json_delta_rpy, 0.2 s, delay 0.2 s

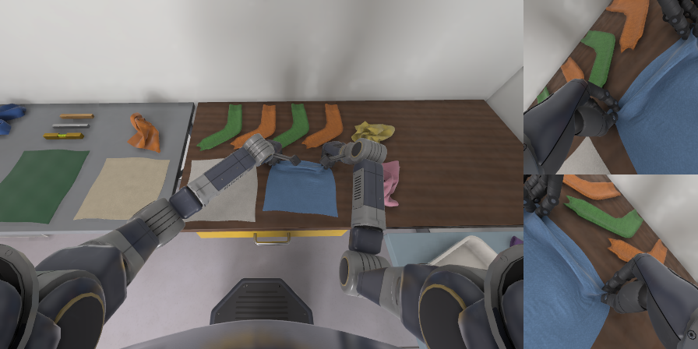R 562 -239 816, 0 0 -100, 97 25 0, 0, tips 16 39 125, 21 51 126, 7 50 126, -13 47 122, -28 49 109. L 569 -44 814, 0 0 -100, -94 33 0, 0, tips 18 -51 121, 27 -57 125, 3 -45 123, -13 -49 122, -28 -51 109. Base. Head 0 57. Camera 102 0 1470, 54 0 -84, 0 -100 0

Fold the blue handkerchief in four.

{"left": {"position": {"x": -0.1, "y": 0.1, "z": -0.5}, "index": {"index_x": -0.4, "index_y": 1.1, "index_z": -0.3}}}
